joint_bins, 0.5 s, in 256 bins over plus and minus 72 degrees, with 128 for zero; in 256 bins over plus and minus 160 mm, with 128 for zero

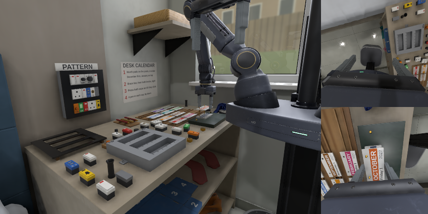R joints 51 24 -61 130 59 31 5, 2 -472 865, 0 0 -100, -32 95 0, 57. L joints -42 36 -5 73 -13 84 41, 445 -35 1147, 0 0 -100, 0 -100 0, 110. Torso joints 552. Base. Camera 777 249 1093, -53 -82 -21, -84 54 -3

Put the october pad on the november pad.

144 141 146 126 155 124 105 121 128 128 128 128 128 128 128 255 128 128 128 128
